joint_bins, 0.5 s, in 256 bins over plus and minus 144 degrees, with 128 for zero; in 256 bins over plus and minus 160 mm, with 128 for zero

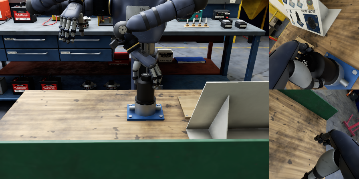R joints 92 54 -66 127 -110 97 -113, 472 -190 289, 0 0 -100, 100 0 0, 96, tips 15 -12 123, 21 106 124, 4 106 125, -13 107 122, -28 104 102. L joints 105 13 -116 89 86 -100 147, 549 118 139, 0 0 -100, -25 -97 0, 64, tips 15 -10 125, 21 -88 125, 3 -89 126, -13 -84 122, -27 -86 109. Torso joints 724. Camera 1455 265 551, -88 -18 -43, -21 98 1

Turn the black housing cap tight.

128 128 128 128 128 128 128 255 128 128 128 128 128 128 128 128 128 128 128 128 128 128 128 132 141 124 146 107 153 94 131 128 127 127 128 129 128 128 129 128 128 129 128 128 129 128 129
